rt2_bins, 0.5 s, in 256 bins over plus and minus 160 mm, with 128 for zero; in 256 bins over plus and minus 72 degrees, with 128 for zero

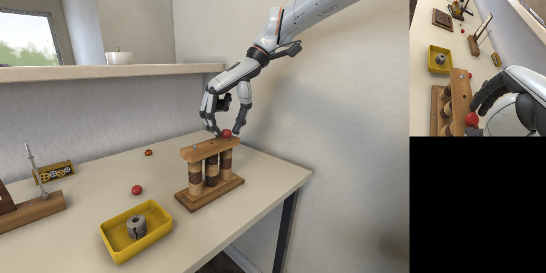R 550 -111 183, 2 -1 -100, 57 82 0, 33, tips 22 39 177, 33 94 178, 9 94 178, -14 58 94, -30 55 84. Base. Camera 186 276 360, 72 -60 -36, -65 -76 -1

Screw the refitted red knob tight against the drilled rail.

0 128 129 127 128 128 194 193 128 128 128 128 128 128 128 128 128 128 128 128 128 128 128 128 128 128
